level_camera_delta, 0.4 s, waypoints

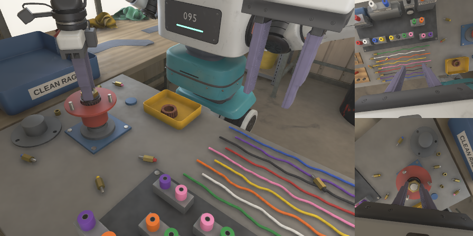R -227 335 535, 0 100 0, -17 0 98, 37. L 157 208 338, 0 100 0, -78 0 63, 56. Base. Camera 1326, 1 62 79, 100 -2 0

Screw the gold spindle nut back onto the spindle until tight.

R500500499500572501463 L500500500 B500500500
